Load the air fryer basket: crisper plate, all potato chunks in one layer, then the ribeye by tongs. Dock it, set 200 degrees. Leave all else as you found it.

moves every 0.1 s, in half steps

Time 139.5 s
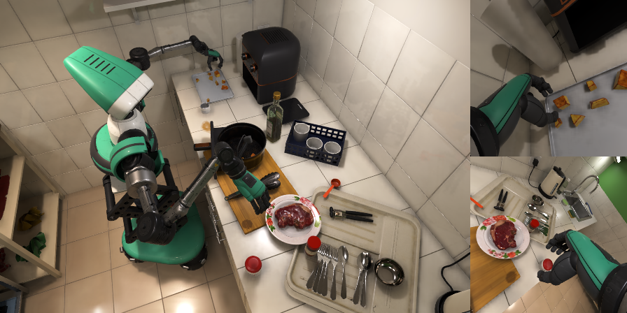C550 R513713382500600500582500443054t515512624i521581626m504581626r488582622l473584609e434712355 L460764654500600500414500449043t515482624i524424626m507424625r490460566l478461560e368712597

L511556485500508500500
L503550490500506500500
L498534494
L496516498
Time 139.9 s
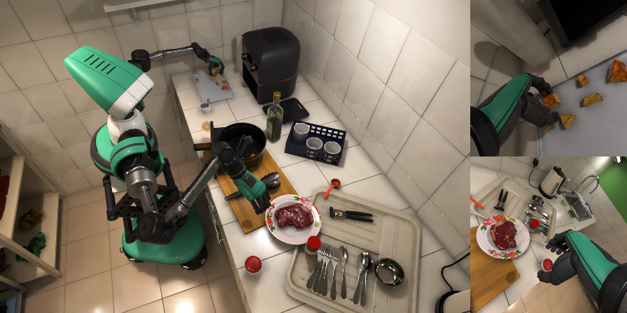C550 R513713382500600500582500443054t515512624i521581626m504581626r488582622l473584609e434712355 L461774652500600500411500454043t514482624i524424626m507425625r490460566l478461560e369715597

hold
Lm500498501
hold
Lt501496500i500503500m500501501
L498502500t501495500i500505500m500504500
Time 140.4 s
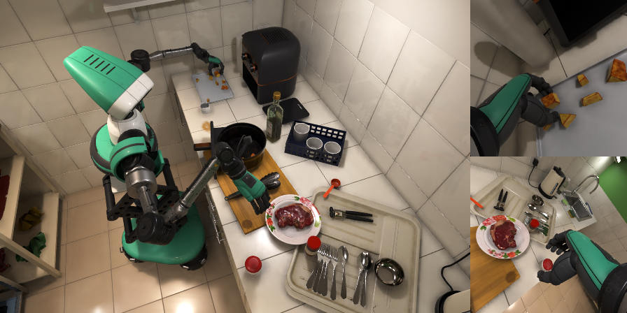C550 R513713381500600500582500443054t515512624i521581626m504581626r488582622l473584609e434712355 L461774651500600500411501454041t515481624i524425626m507426625r490460566l478461560e368715597

Lt500495500i500506500m500505500
Lt500495500i500506500m500505500
L498500500t500496500i500506500m500505500
Lt500496500i500506500m500505500
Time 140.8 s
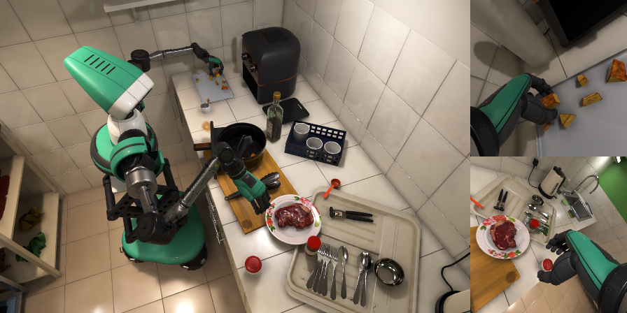C550 R513713381500600500582500442054t515512624i521581626m504581626r488582622l473584609e434712355 L461774651500600500411500454030t515476625i524430626m506431625r490460566l478461560e368715597

Lt500496500i500506500m500505500
Lt500495500i500506500m500505500
Lt500500499m500501500
Lt500495499i499503499m500502499
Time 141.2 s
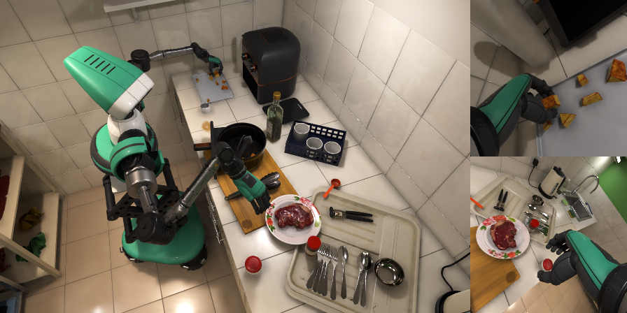C550 R513713382500600500582500443054t515512624i521581626m504581626r488582622l473584609e434712355 L461774651500600500411500454025t515475625i525435626m507435626r490460566l478461560e368715597

Lt501490497i499504498m500503498r500499498l501499498
Lt501486497i499505498m499505498r500500497l501499497
L500498500
L500480500t501488497i499506498r500500497l501500497
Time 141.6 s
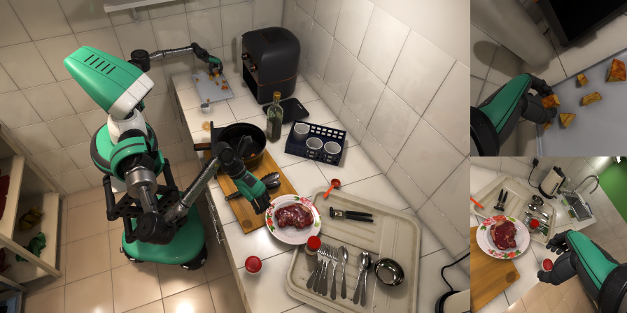C550 R513713382500600500582500443054t515512624i521581626m504581626r488582622l473584609e434712355 L461774651499600500411499454022t515472624i524435625m506435625r490460563l479461557e368715597

L500458502r500500497
L500438502r500500497l500500498e498480500
L500430500r500500497l500500498e500478500
L500438498e500482500
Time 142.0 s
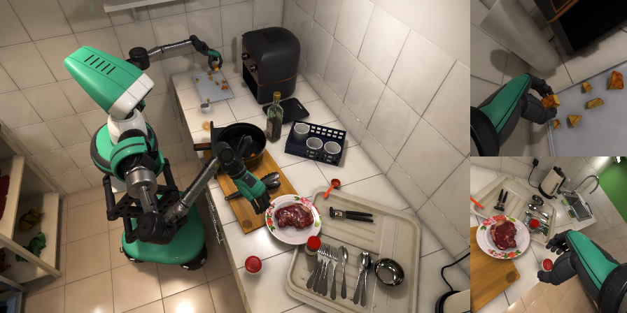C550 R513713382500600500582500443054t515512624i521581626m504581626r488582622l473584609e434712355 L461761652500600500411500453022t515472624i524435625m506435625r491460559l479460554e368712597

L500454500r500499497l500499498e500486498
L500476500
L500490500
L500500500m500506498r499499499l500499499
hold
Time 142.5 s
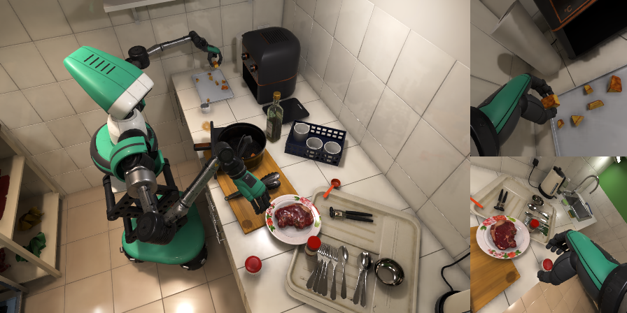C550 R513713382500600500582500443054t515512624i521581626m504581626r488582622l473584609e434712355 L461756652500600500411500453022t515472624i524435625m506435625r490459557l479459552e368710597

L500496500
L500476500r500498499l500499499
L500454498
L503434484
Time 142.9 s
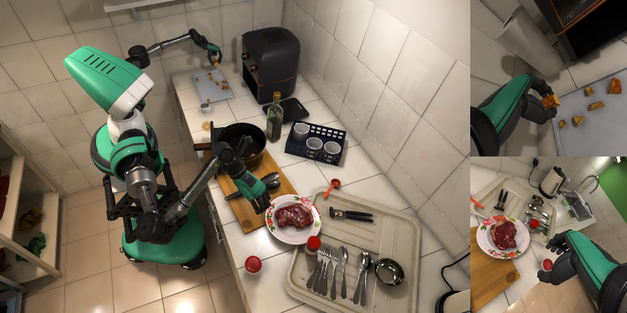C550 R513713382500600500582500443054t515512624i521581626m504581626r488582622l473584609e434712355 L461752651500600500412500453022t515472624i524435625m506435625r490457556l478458551e368709597

L507424465502502500500
L511440435504502502500
L515466411504504502500
L518484396504504502500
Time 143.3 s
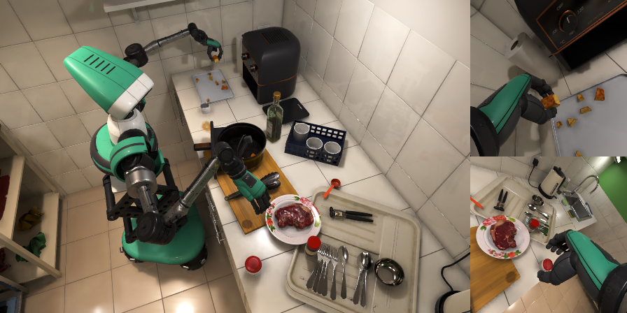C550 R513713382500600500582500443054t515512624i521581626m504581626r488582622l473584609e434712355 L463740642500600502411500454022t515472624i524435625m506435625r490457556l478458551e365707597

L520492394504504504500e488494501
L522496394504506504500e498492500
L520496394502506502500e504492498
L520498394502504502500e510492497
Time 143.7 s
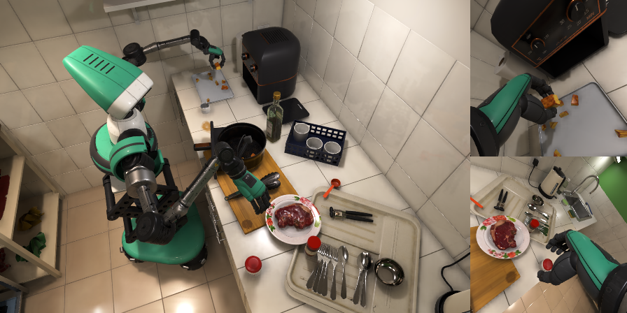C550 R513713382500600500582500443054t515512624i521581626m504581626r488582622l473584609e434711355 L468739617498600505409501458022t515472624i524435625m506435625r490457556l478458551e363706597

L520496394504504502500e516488497
L519496392504506504500
L520496394504506504500
L522494394504506502500
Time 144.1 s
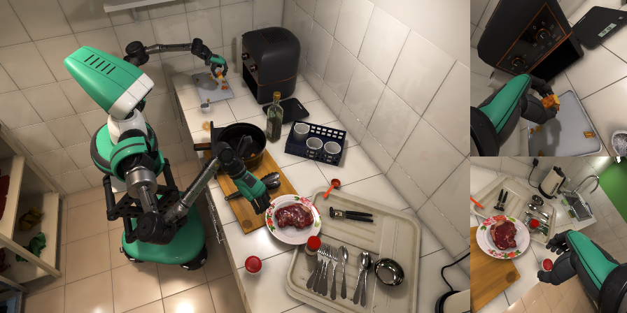C550 R513713382500600500582500443054t515512624i521581626m504581626r488582622l473584609e434712355 L472738594497600509408501461022t515472624i524435625m506435625r490457556l478458551e368703596

L520496394502504502500
L520496394502504502500e549478488
L520496394504506502500e553472484
L520494394504506502500e560470477
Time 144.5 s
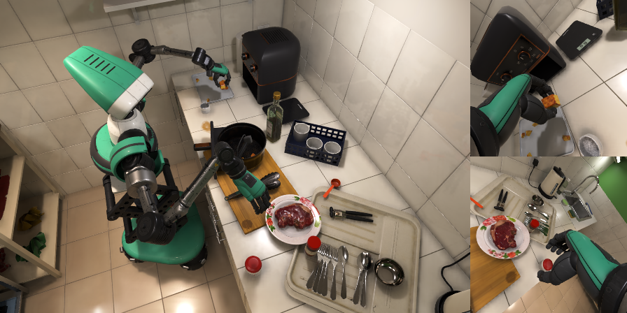C550 R513713382500600500582500443054t515512624i521581626m504581626r488582622l473584609e434712355 L477737572497599512406501465022t515472624i524435625m506435625r490457556l478458551e379699594

L520496394504504502500
L520496394504504502500
L520494394504506502500
L520496394504506502500e569472456
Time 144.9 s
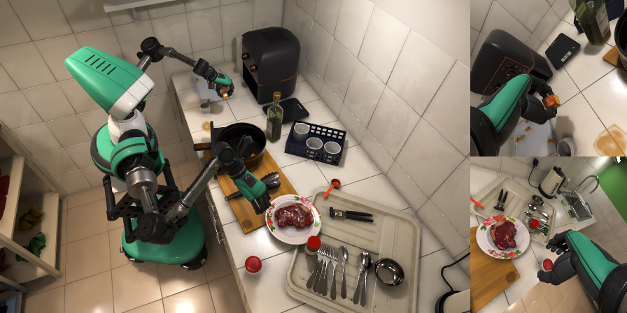C550 R513713382500600500582500443054t515512624i521581626m504581626r488582622l473584609e434712355 L481736549496599515405501468022t515472624i524435625m506435625r490457556l478458551e393694588

L520496394504504502500e572474448
L520494394504504502500e569472440
L520496394504504502500
L520496394504506502500
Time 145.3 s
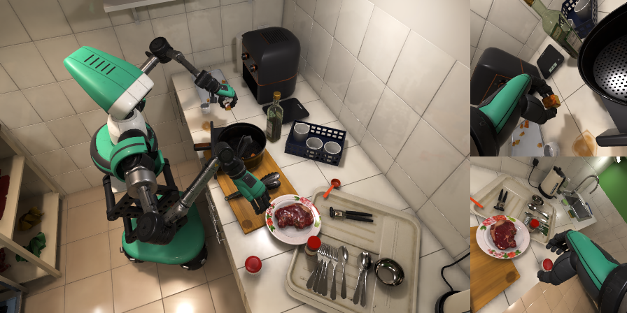C550 R513713382500600500582500443054t515512624i521581626m504581626r488582622l473584609e434712355 L486735527495598519404500471022t515472624i524435625m506435625r490457556l478458551e408688575

L520496394504506502500
L520498394504504502500e558488419
L518502396502504500500e550488418
L515524413502504500500
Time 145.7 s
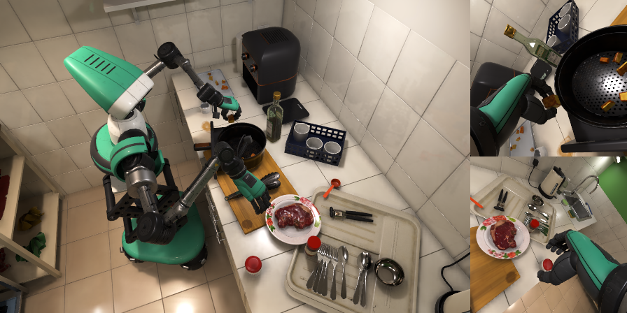C550 R513713382500600500582500443054t515512624i521581626m504581626r488582622l473584609e434712355 L490735504494597522403500474022t515472624i524435625m506435625r490457556l478458551e421686558

L513552433502504500500
L507574461
L503584486
L500586498e514532497
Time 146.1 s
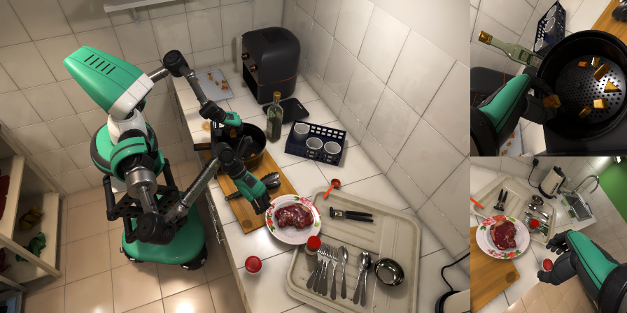C550 R513713381500600500582500443054t515512624i521581626m504581626r488582622l473584609e434712355 L492747495494597523403500476022t515472624i524435625m506435625r490457556l478458551e427692551

L498582500
L498566498
L498548500
L498524500
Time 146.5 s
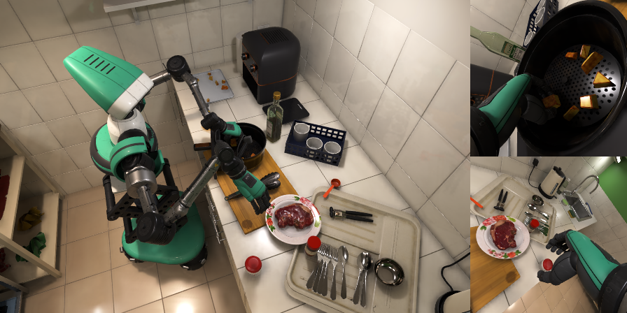C550 R513713381500600500582500443054t515512624i521581626m504581626r488582622l473584609e434712355 L492764495494597523403500476022t515472624i524435625m506435625r490457556l478458551e429697550

hold
hold
hold
Lt501492498i499504499m500505498
Lt500497500i500501500m500502500
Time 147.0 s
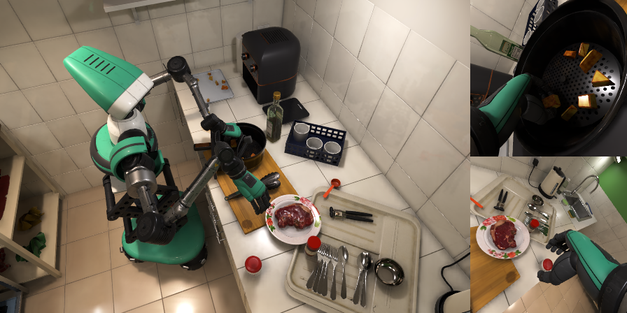C550 R513713382500600500582500443054t515512624i521581626m504581626r488582622l473584609e434712355 L492765495494597523403500476022t515473624i524435625m506436625r490457556l478458551e429698550

Lt500501500i500499500m500499500
Lt500501500i500499500m500498500
L500500500502500500500t500501500i500498500m500498500
Lt500502500i500497500m500497500
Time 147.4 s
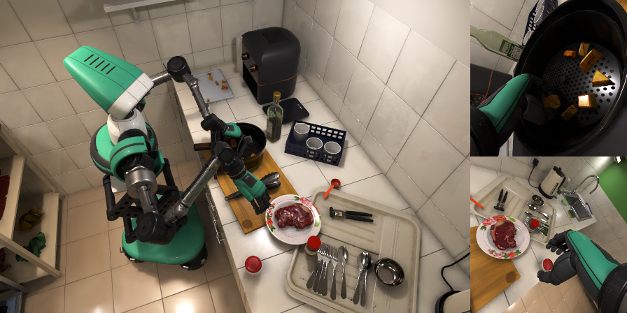C550 R513713382500600500582500443054t515512624i521581626m504581626r488582622l473584609e434712355 L492765495494597523403500476026t515475624i524433625m506434625r490457556l478458551e429698550

Lt500505500i500494500m500494500r500501501l500501501
L500498502t500505500m500494500r500501502l501503503
Li500496500r500502506l500501504
Lm500498500r500501504l501502504
